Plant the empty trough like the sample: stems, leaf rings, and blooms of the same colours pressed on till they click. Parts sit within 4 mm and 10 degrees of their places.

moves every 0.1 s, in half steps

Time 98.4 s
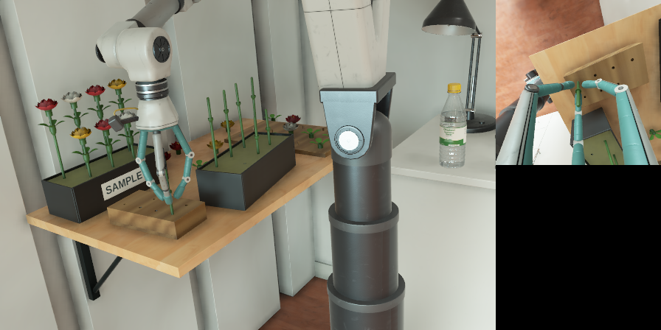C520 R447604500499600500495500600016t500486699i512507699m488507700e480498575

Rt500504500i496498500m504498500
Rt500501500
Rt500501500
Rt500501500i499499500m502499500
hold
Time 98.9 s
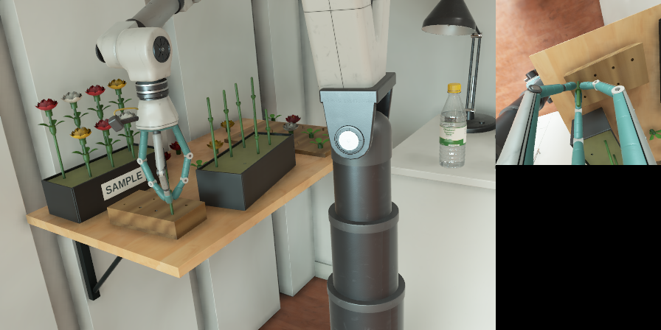C520 R447604500499600500495500600007t500489699i508505699m492505699e480498575

Rt500501500m499500500
Rm499500500
hold
hold
hold
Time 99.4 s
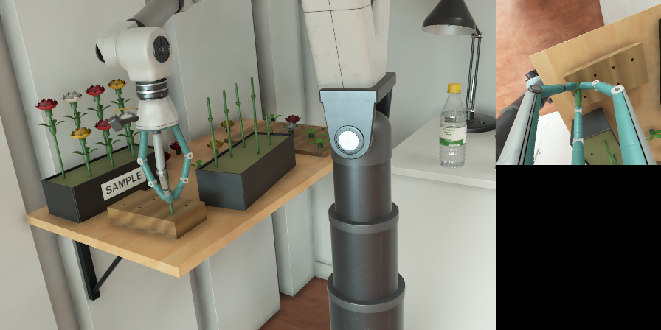C520 R447604500499600500495500600007t500490699i508505699m491505700e480498575

hold
R500490497
R500478497
R500456497
R501436499
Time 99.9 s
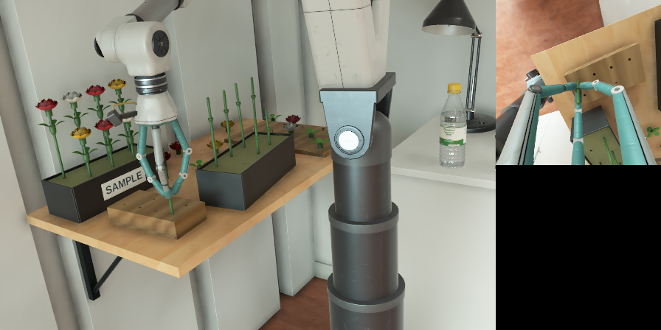C520 R447600500499600500495500600007t500490699i508505699m491505700e480496575

R504408498
R506386503
R519372512
R530368526e545422540
R549374544
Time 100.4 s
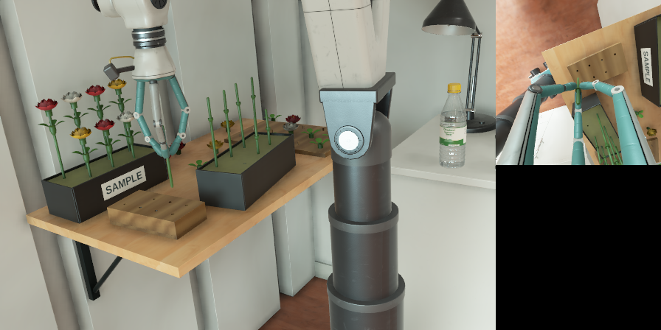C520 R450579503499600500495500600007t500490699i508505699m491505700e484485580

R566386561
R581404575
R591424584
R599446593500500497500
R602468596e642492583
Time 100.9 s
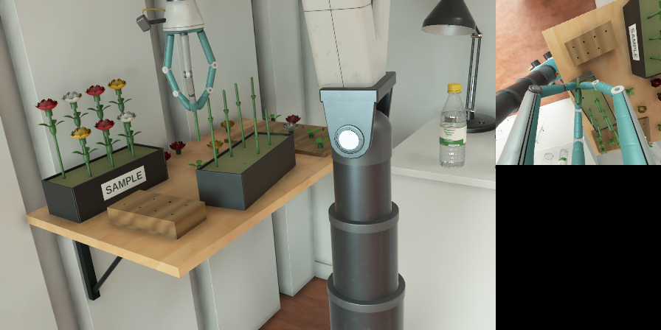C520 R466562518499600500495500600007t500490699i508505699m491505700e504475594

R601492594
R595516589
R581534572
R563546555
R542548535
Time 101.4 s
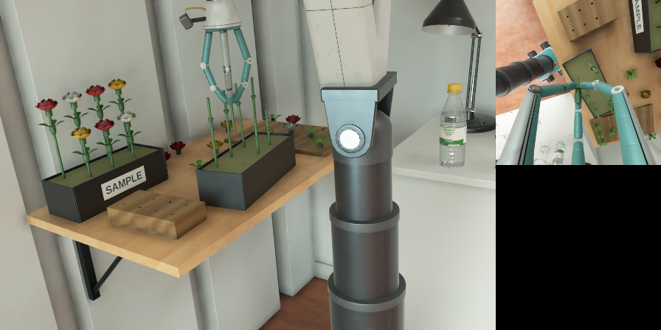C520 R482567534499600499495501600007t500490699i508505699m491505700e529478607

R526546522
R514540511
R509534505
R506528500
R504524498
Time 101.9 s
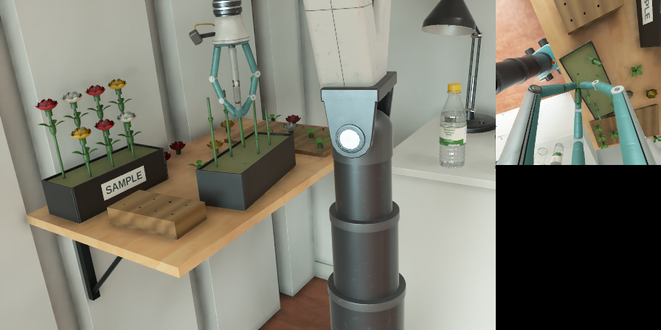C520 R485574537500600500495500600007t500490699i508505699m491505700e533483608

R503518497e509506503
R501516496e510504504
R500514497e509506503
R500514497e509508503
R500512497e507504504
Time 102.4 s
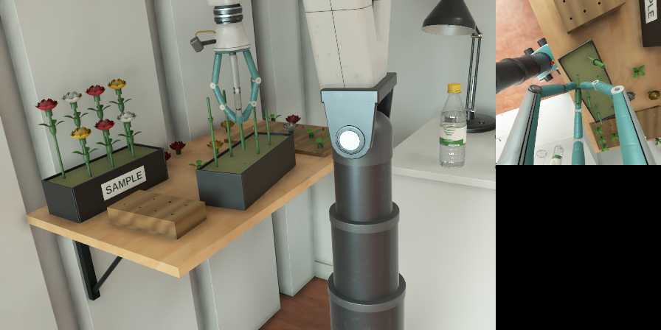C520 R485578537500600500495500600007t500490699i508505699m491505700e532484608

R503512497e509506503
hold
R501504496
hold
R500498497
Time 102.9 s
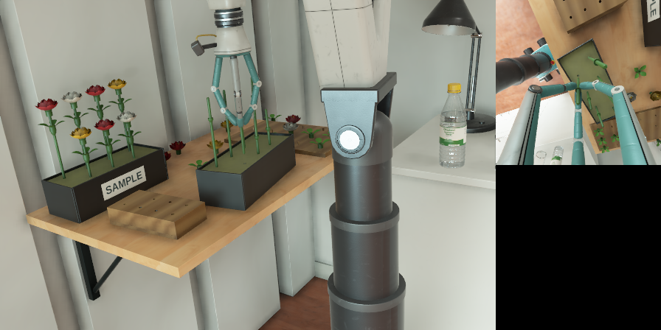C520 R485579537500600500495500600007t500490699i508505699m491505700e532485608

hold
hold
R500502497
R500506494
R500512494
R500518494
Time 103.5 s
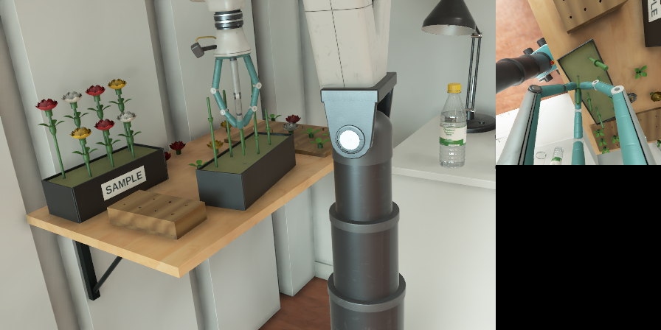C520 R485581537500600500495500600007t500490699i508505699m491505700e531485608

R500520494
R501522496
R501522496
R501522499
R501522499
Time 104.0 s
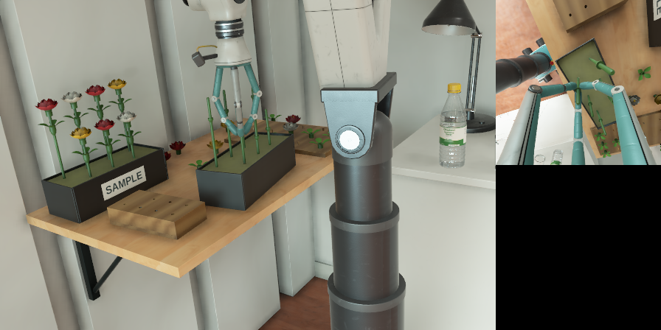C520 R485585537500600500495500600007t500490699i508505699m491505700e530488608

R501524499
R501532496
R501540496
R501542496
R503538497
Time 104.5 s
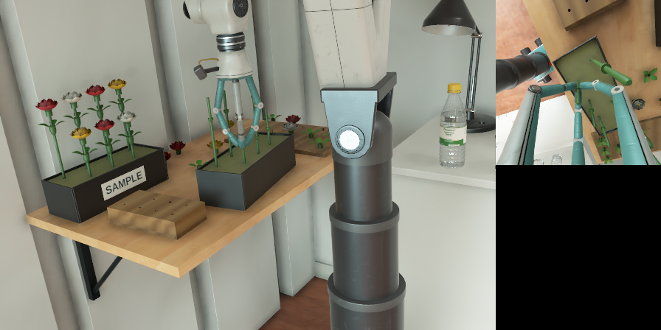C520 R485592537500600500495500600007t500490699i508505699m491505700e529491608

R503528497
R501520499
hold
hold
hold
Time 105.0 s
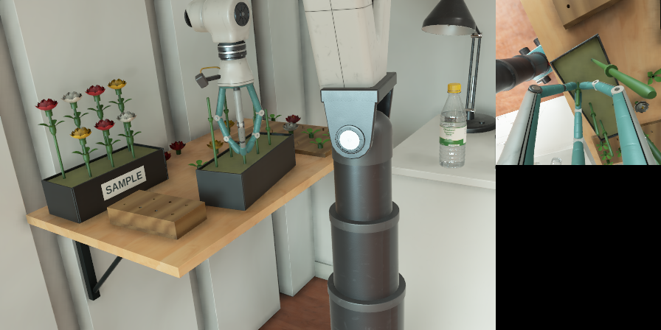C520 R485596537500600500495500600007t500490699i508505699m491505700e528493608

hold
hold
hold
Rt500497500i503502500m497502500
R501498496t500494500i506504500m494504500
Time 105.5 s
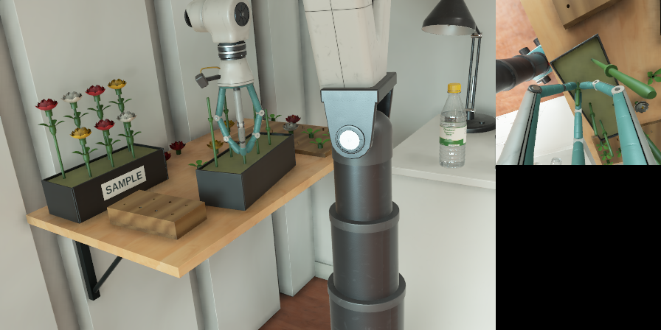C520 R485596537500600500495500600010t500488699i510505699m490506700e528493608

Rm495503500
hold
hold
hold
R500496497
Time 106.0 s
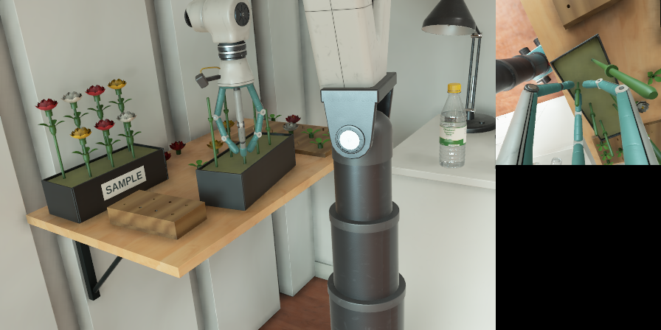C520 R485596537500600500495500600020t500484699i514508699m486508700e528493608

R500486497
R500472497
R503446497
R503420497e526456505
R501392496e531446505
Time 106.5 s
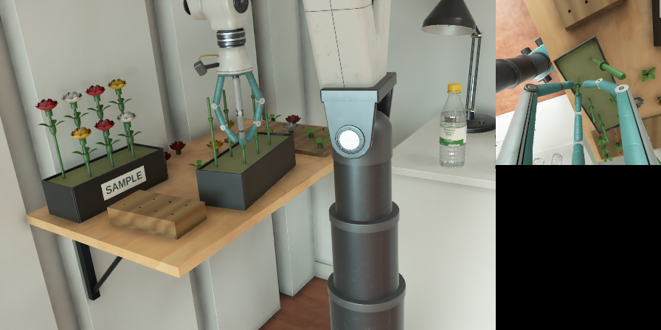C520 R485587537500600500495500600020t500484699i514508699m486508700e530490608

R501370499500502500500t500497500i503501500m497502500e540436505
R503358508500512500500t500491500i507504500m493504500e555436506
R506356525500524500500t500487500i511506500m489506500
R511370555501536499500
R517390583501542499500m495503500
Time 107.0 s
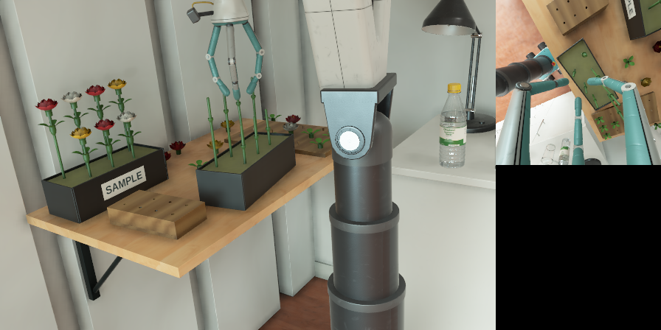C520 R485562542499600500507500600045t500471699i525514700m475514700e540478609

R521416611501544499500
R522438627500544500500
R525462638500546500500
R527480642500546500500e630538495
R526500644501546499500e614536491
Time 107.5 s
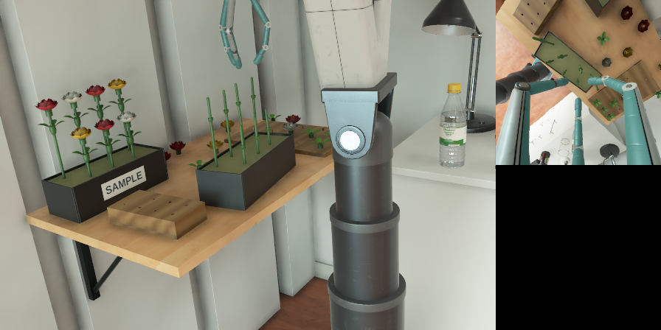C520 R490552568499600499537501593046t500470699i526515700m475515700e565482610

R526514644501546499500
R526530641501546499500
R525544638501546499500
R525558632503544500500
R522570627503544500500
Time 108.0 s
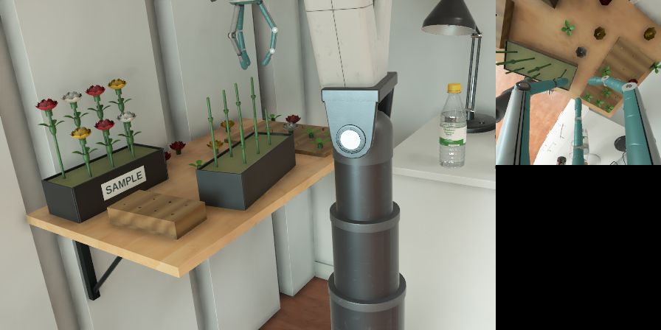C520 R495559595500600499563501577046t500470699i526515700m475515700e581489608

R521584617503546500500
R521596608503546500500
R519610596503546500500
R516620585503544500500
R514628569503546500500
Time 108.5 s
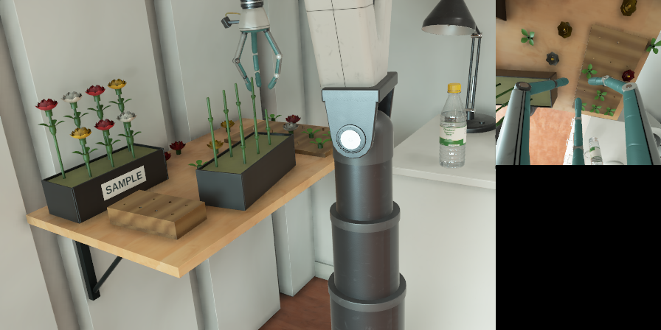C520 R498580615500600499584500555046t500470699i526515700m475515700e586493607

R511634555503544500500
R508632538501542501500e475510509
R506624525501540501500e471508511
R505598513501532501500e470506508
R503570506501522501500
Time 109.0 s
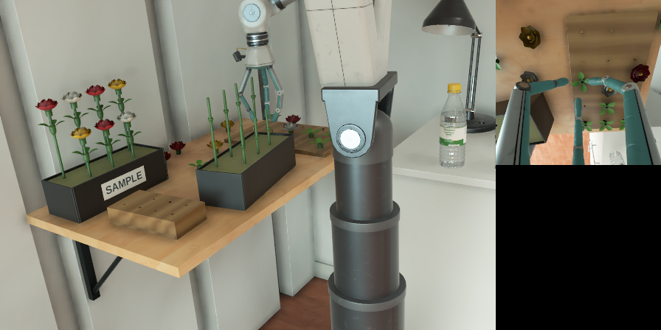C520 R499604622501600499595500531046t500470699i526515700m475515700e580495608

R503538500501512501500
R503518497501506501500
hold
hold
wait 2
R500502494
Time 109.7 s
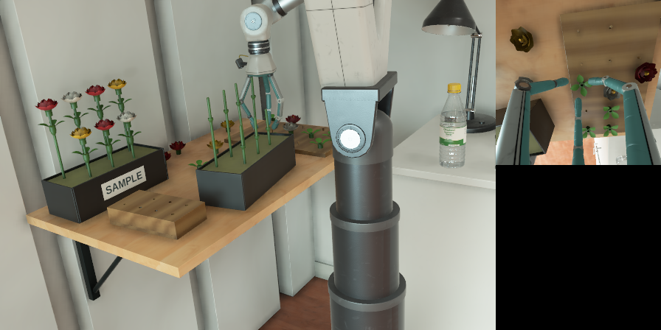C520 R500608623500600500596500527046t500470699i526515700m475515700e579495609

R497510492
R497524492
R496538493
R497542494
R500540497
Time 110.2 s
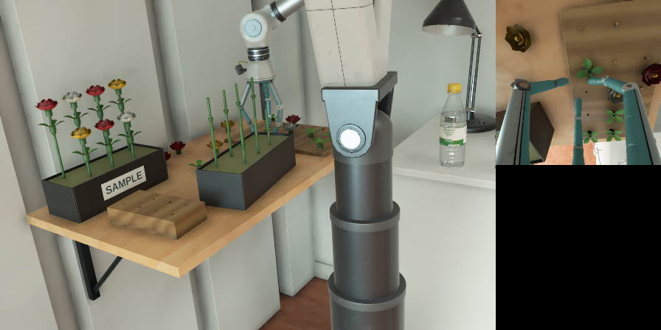C520 R499613622500600500596500527046t500470699i526515700m475515700e576496609

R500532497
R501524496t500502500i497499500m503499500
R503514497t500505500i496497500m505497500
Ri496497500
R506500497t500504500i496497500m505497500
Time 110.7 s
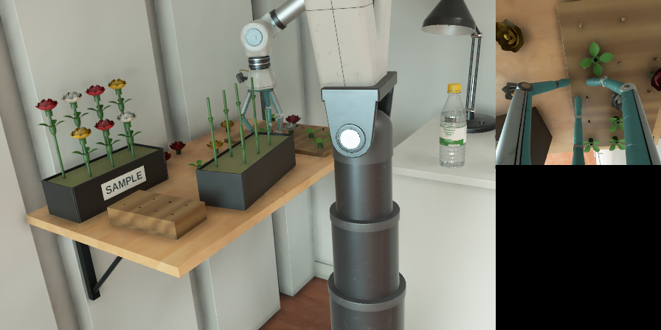C520 R499618622500600500596500527037t500475699i522512700m479512700e574497610

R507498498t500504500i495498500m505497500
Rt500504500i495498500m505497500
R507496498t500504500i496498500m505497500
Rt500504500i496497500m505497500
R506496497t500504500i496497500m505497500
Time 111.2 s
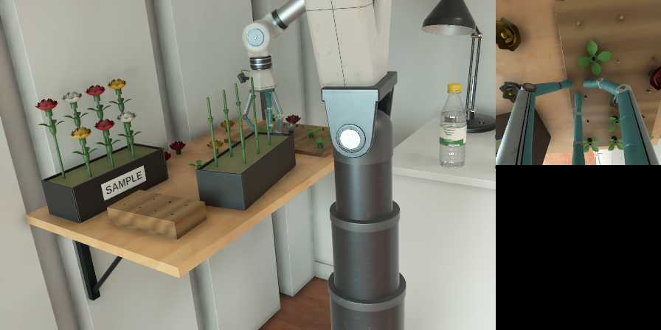C520 R500618622500600500596500527022t500481699i515509699m486508700e575497610

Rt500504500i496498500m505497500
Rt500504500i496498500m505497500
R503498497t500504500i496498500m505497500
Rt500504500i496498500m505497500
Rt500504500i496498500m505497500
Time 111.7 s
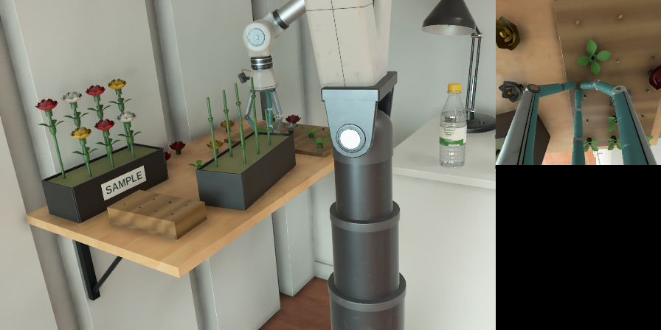C520 R500618622500600500596500527007t500487699i509505699m494503700e575497609

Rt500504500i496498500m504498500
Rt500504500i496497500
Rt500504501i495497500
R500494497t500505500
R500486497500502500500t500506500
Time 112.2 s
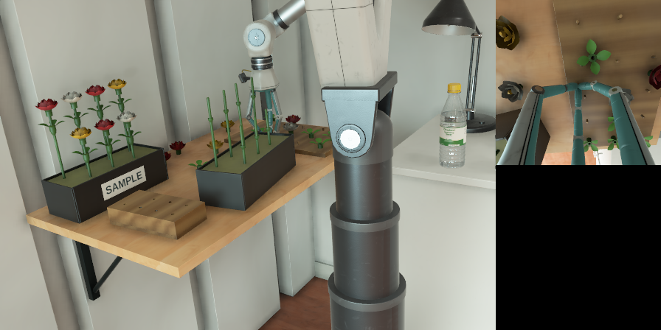C520 R501618622500600500596500527000t500493700i506503701m496502701e575497609

R496474493500504500500t500502499i496498498m504498498
R478466482500514500500t500496499i502501499m498501499
R458460468500526500500t500485499i512507499m487507499
R438464455500538500500t500479499i519511499m480511499
R421468444500544500500t500483500m482510500e434488511
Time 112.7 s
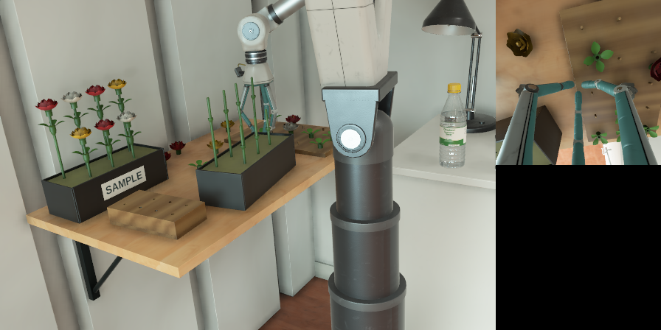C520 R495613619500600500599500516025t500479699i516509700m484509700e573496610

R414474440500548500500t500491500
R408478437500550500500i503502500
R408482437500550500500
R408484434500550500500
R408488434500550500500
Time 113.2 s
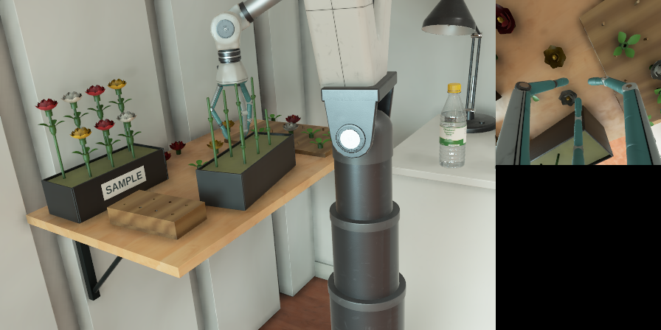C520 R478609608500600500599500484045t500471699i525514699m475514700e557495611

R408490434500552500500
R408492434500552500500
R407494435500550500500
R411500437500550500500e405500484
R415504441500546500500
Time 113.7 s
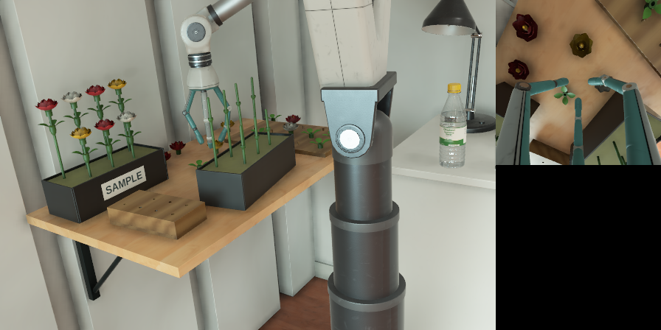C520 R460608596501600500587500452045t500471699i525514699m475514700e538495610

R431508450501538501500
R451510464501528501500
R474508478501518501500
hold
hold
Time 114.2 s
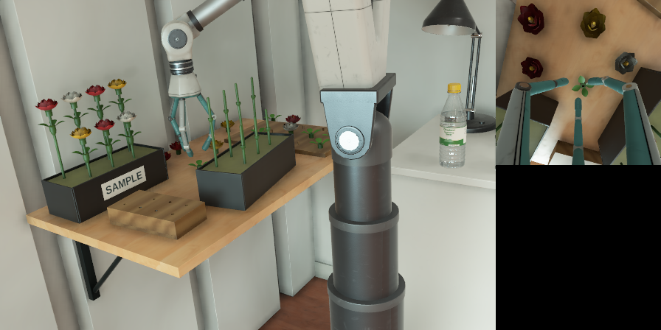C520 R450610590500600500577500436045t500471699i525514699m475514700e527495607

hold
R500498497
hold
R500500497
R501504496
R503512494
R503526494499500501500
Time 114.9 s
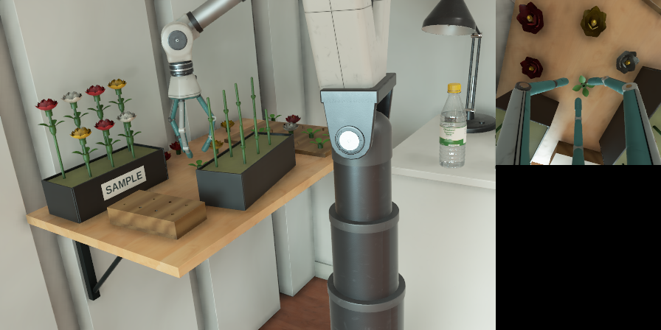C520 R450611589500600500576500435045t500471699i525514699m475514700e526496607

R503540494
R501544496
R501542496
R500534497500500500500
R500526497
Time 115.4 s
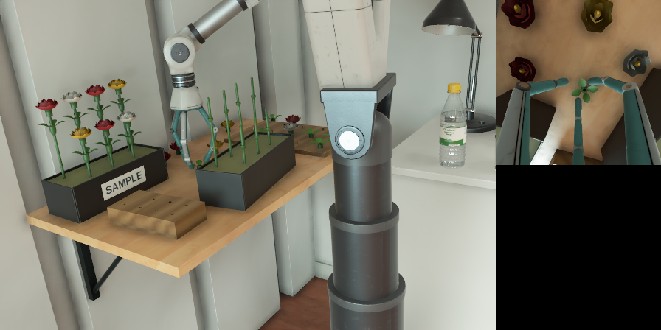C520 R450619589500600500576500435045t500471699i525514699m475514700e525500606

hold
R501506496
hold
Rt500502500i498499500m503499500
Rt500505500i496498500m505498500
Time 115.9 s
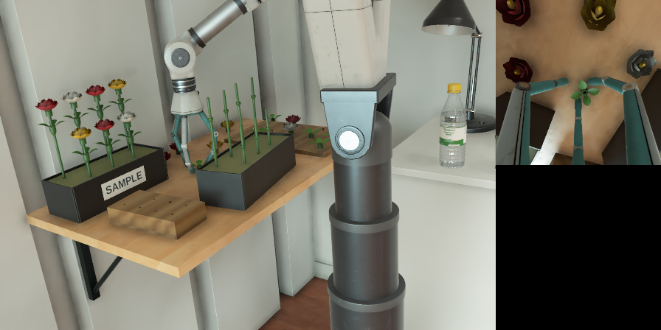C520 R450621589500600500576500435045t500471699i525514699m475514700e524501606

hold
Rt500505500i496498500m504497500
Rt500505500i496498500m504497500
Rt500505500i496498500m504497500
Rt500505500i496498500m504498500
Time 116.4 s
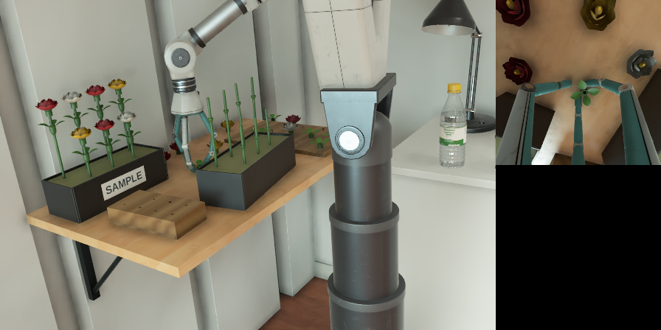C520 R450621589500600500576500435029t500480699i518511699m482510700e524501606

Rt500505500i496498500m504498500
Rt500505500i496498500m504498500
Rt500505500i496497500m504498500
Rt500505500i496497500m504497500
Rt500505500i496497500m504497500
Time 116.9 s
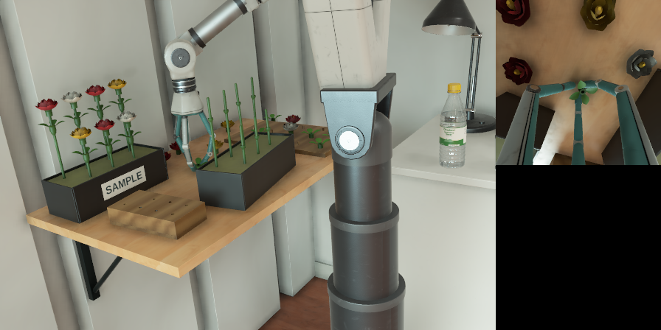C520 R450621589500600500576500435015t500488699i513507699m488507700e524501606

Rt500505500i500501500m501500500
Rt500505500i500501500
Rt500505500m500501499
Rt500505500
Rt500501499i495498498m505497498
